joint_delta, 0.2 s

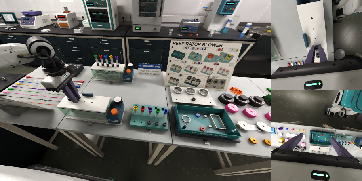R joints 165 69 -128 106 -57 115 -144, 319 -381 367, 0 0 -100, 0 100 0, 128. L joints 104 72 -103 109 -86 89 -52, 414 369 131, 0 1 -100, -100 -2 0, 17. Torso joints 395. Base. Head 9 46. Camera 148 12 516, 69 11 -71, 16 -99 0

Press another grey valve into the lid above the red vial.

R495493499495501496499500 L480497491494489477496493 B500500500 E500500
